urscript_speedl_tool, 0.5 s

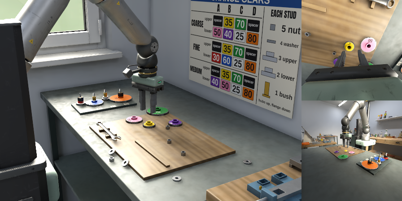R -15 431 1207, 0 100 0, -74 0 68, 38. Base. Camera 506, 0 32 95, 100 1 0

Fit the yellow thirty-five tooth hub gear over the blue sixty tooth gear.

speedl(in_tool([0.007, -0.018, 0.031, 0.00, 0.00, 0.00]), a=5)
rq_move(166)
set_base([0.000, 0.000, 0.000])
